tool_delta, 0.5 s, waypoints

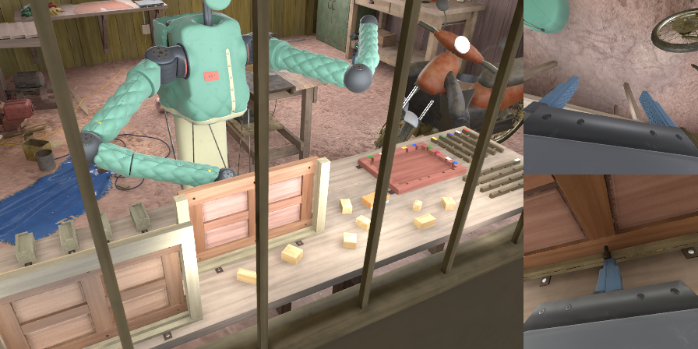R -60 1004 1221, 37 51 -78, -90 0 -43, 0. L 518 756 2231, 0 100 0, 86 0 51, 110. Base. Camera 1038, 0 54 84, 100 0 0

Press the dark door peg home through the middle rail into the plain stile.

R510499517500501500500 L500500500500500500500 B500500500
